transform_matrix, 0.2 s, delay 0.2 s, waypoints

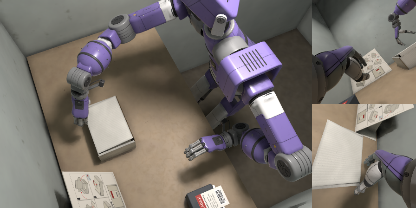R 606 -65 938, -4 -37 -93, 47 81 -35, 90, tips 15 -5 125, 21 99 126, 4 99 125, -13 100 121. L 284 286 945, 82 1 -57, -57 4 -82, 24, tips 15 -27 124, 21 -67 125, 4 -66 126, -12 -67 121. Base. Camera 548 552 2092, -18 -41 -90, -91 41 0
right matrix: -0.880 0.473 -0.041 0.606 0.453 0.811 -0.371 -0.065 -0.142 -0.345 -0.928 0.938; gripper: 0.090; thumb: 0.015 -0.005 0.125; index: 0.021 0.099 0.126; middle: 0.004 0.099 0.125; ring: -0.013 0.100 0.121
left matrix: -0.016 -0.573 0.820 0.284 -0.999 0.040 0.009 0.286 -0.038 -0.819 -0.573 0.945; gripper: 0.024; thumb: 0.015 -0.027 0.124; index: 0.021 -0.067 0.125; middle: 0.004 -0.066 0.126; ring: -0.012 -0.067 0.121
base: 0.000 0.000 0.000

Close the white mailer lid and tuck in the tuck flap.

right matrix: -0.967 0.250 0.040 0.572 0.247 0.965 -0.084 -0.117 -0.060 -0.072 -0.996 0.950; thumb: 0.015 -0.006 0.125; middle: 0.004 0.100 0.125; ring: -0.013 0.099 0.122
left matrix: 0.000 -0.589 0.808 0.231 -1.000 0.007 0.005 0.368 -0.009 -0.808 -0.589 0.933; gripper: 0.025; thumb: 0.015 -0.028 0.124; middle: 0.004 -0.067 0.126; ring: -0.012 -0.066 0.121
